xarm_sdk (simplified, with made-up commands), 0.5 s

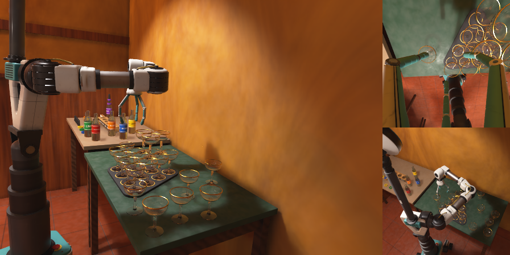R 504 -72 265, -1 0 -100, -76 -65 1, 104, tips 0 -59 199, 50 29 199, -51 29 200. Base. Camera -309 -1207 534, 74 65 -20, 67 -74 7
arm.set_servo_cartesian([504.0, -72.2, 265.0, 179.4, 0.2, -49.7])
arm.set_gripper_position(505)
arm.move_thumb(0.0, -58.6, 199.0)
arm.move_index(50.2, 29.0, 199.4)
arm.move_middle(-50.7, 29.5, 199.6)
base.move(0.0, 0.0, 0.0)

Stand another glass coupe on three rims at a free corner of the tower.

arm.set_servo_cartesian([521.8, 6.8, 182.1, 179.8, 0.6, -51.5])
arm.set_gripper_position(508)
arm.move_thumb(0.0, -58.8, 199.0)
arm.move_index(50.3, 29.7, 199.4)
arm.move_middle(-51.0, 29.6, 199.6)
base.move(0.0, 0.2, 0.0)
